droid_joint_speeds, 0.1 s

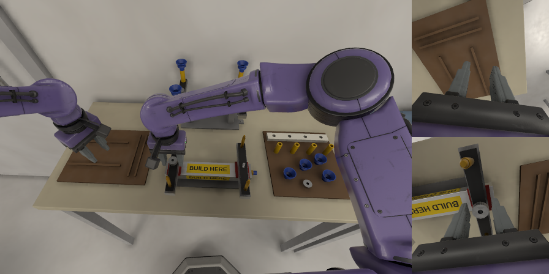R joints 116 -2 61 88 -38 -76 103, 435 82 946, 0 0 -100, 10 100 0, 41. L joints 154 40 13 114 -35 -66 106, 456 301 981, 0 0 -100, -84 54 0, 37. Torso joints 756. Base. Camera 125 -4 1464, 61 -3 -79, -5 -100 0

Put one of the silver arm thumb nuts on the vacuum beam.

[0.00, 0.00, 0.00, 0.00, 0.00, 0.00, 0.00, 0.60, 0.00, 0.00, 0.00, 0.00, 0.00, 0.00, 0.00, 0.60, 0.000, 0.000, 0.000, 0.00]
